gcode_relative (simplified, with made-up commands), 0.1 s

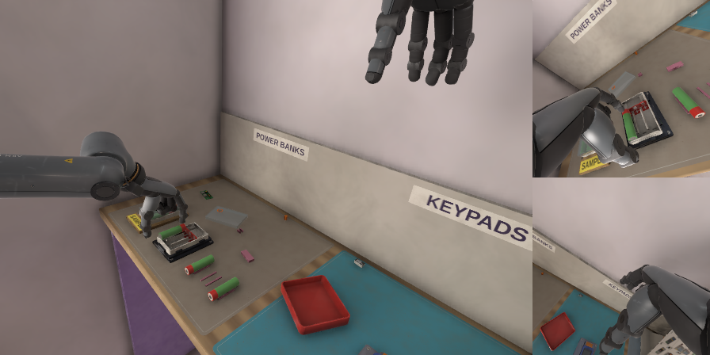R 606 34 441, 0 0 -100, 100 0 0, 96, tips 17 -13 122, 29 106 124, 6 107 125, -18 107 121. L 429 430 57, -1 -1 -100, -96 -27 1, 49, tips 17 -2 123, 28 -90 125, 6 -44 75, -13 -40 67. Camera 246 -155 457, 58 70 -42, 79 -61 7

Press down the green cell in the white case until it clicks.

T1 G91 G1 X0.0 Y-0.1 Z0.0
T2 G91 G1 X-7.2 Y-1.1 Z-1.6 A0.0 B0.0 C0.0 S48.7
